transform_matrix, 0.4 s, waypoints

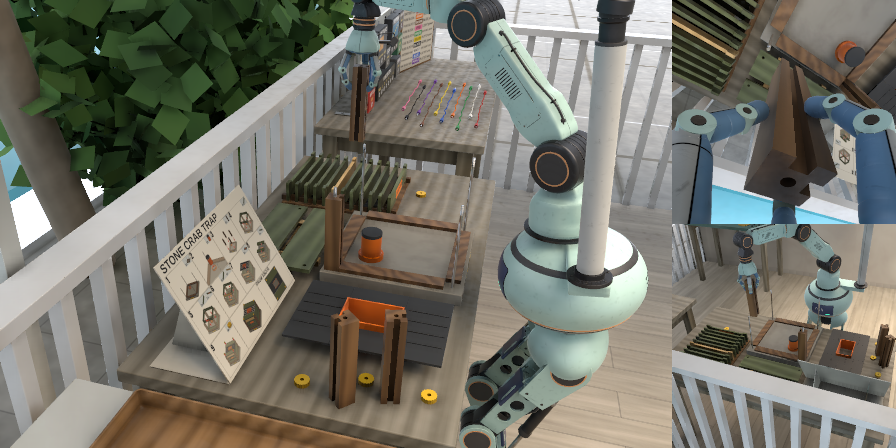R 520 -281 458, 0 4 -100, -3 100 4, 38, tips 0 -23 145, 25 14 146, -25 14 146. Base. Camera 125 1426 951, 23 -85 -47, -96 -27 3
matrix: -0.999 -0.032 0.004 0.520 -0.031 0.999 0.039 -0.281 -0.005 0.039 -0.999 0.458; gripper: 0.038; thumb: 0.000 -0.023 0.145; index: 0.025 0.014 0.146; middle: -0.025 0.014 0.146
base: 0.000 0.000 0.000

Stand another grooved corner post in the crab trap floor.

matrix: -1.000 0.006 -0.004 0.509 0.006 0.999 0.033 -0.317 0.004 0.033 -0.999 0.438; gripper: 0.023; thumb: 0.000 -0.022 0.145; index: 0.009 0.012 0.140; middle: -0.008 0.012 0.140
